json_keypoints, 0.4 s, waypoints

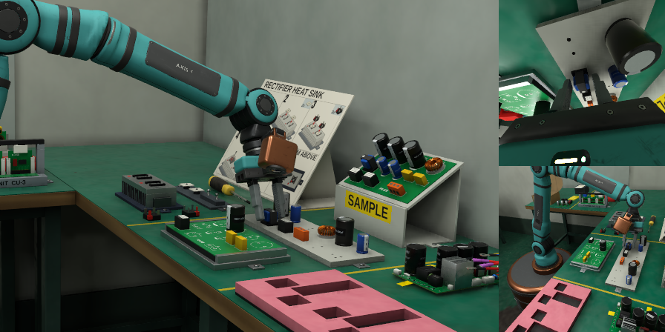R 673 -332 34, -15 -40 -91, 94 -34 0, 38. Camera -610 -1416 442, 73 66 -18, 67 -74 4
{"arm": {"points": [690.3, -284.5, 142.8, 645.3, -322.5, 34.3, 700.3, -342.2, 34.1]}}

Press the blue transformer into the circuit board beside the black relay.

{"arm": {"points": [690.5, -284.5, 142.3, 663.1, -328.8, 33.8, 682.3, -335.8, 33.7]}}
